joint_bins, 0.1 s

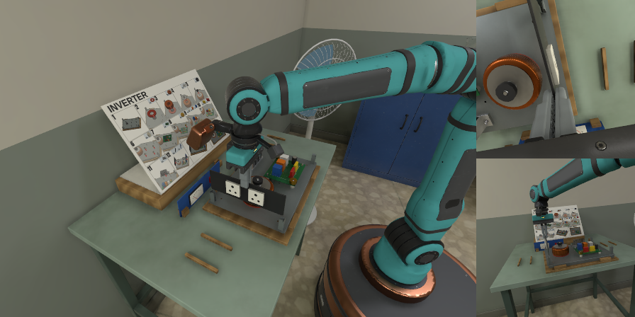R joints -54 2 97 0 82 34, 421 495 973, 0 -1 -100, -34 94 0, 2. Base. Camera 77 818 1385, 62 -53 -58, -66 -75 -1

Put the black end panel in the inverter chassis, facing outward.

128 128 128 128 127 128 1 128 128 128
